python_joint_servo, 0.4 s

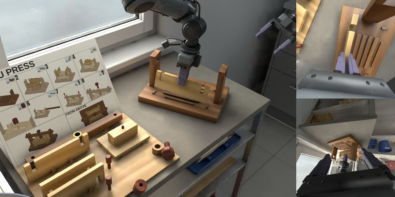R joints -14 46 -12 97 -60 3 -19, 309 -234 199, 14 74 -66, -95 -9 -29, 94. L joints 43 28 -89 86 -70 -44 2, 333 151 118, 0 13 -99, 62 -78 -10, 11. Torso joints 697. Base. Camera -453 725 756, 70 -38 -60, -47 -88 2
right.servo_j([-0.252, 0.807, -0.211, 1.696, -1.047, 0.050, -0.333])
right.gripper.move(0.094)
left.servo_j([0.743, 0.481, -1.547, 1.509, -1.213, -0.770, 0.030])
left.gripper.move(0.011)
torso.move(0.697)
base.move(0.000, 0.000, 0.000)

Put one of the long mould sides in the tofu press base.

left.servo_j([0.729, 0.462, -1.562, 1.460, -1.161, -0.769, -0.013])
left.gripper.move(0.000)
